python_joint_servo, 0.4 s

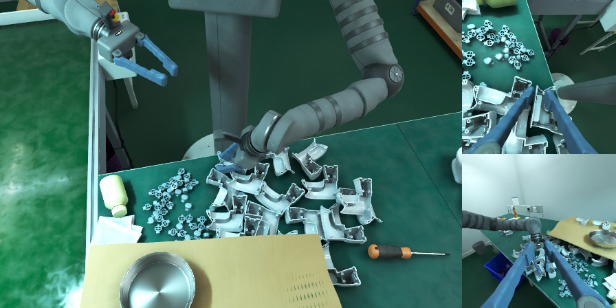R joints 88 76 -109 144 4 -4 -108, 399 -77 318, 40 89 -23, 91 -41 1, 23. L joints 44 36 -60 101 -126 92 -68, 444 60 49, -17 -49 -85, -99 8 15, 23. Camera 980 165 872, -57 -9 -82, -16 99 0
right.servo_j([1.544, 1.330, -1.908, 2.506, 0.065, -0.077, -1.892])
right.gripper.move(0.023)
left.servo_j([0.768, 0.630, -1.056, 1.760, -2.207, 1.607, -1.187])
left.gripper.move(0.023)

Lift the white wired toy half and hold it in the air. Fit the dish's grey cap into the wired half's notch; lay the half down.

left.servo_j([0.819, 0.644, -1.044, 1.795, -2.186, 1.656, -1.168])
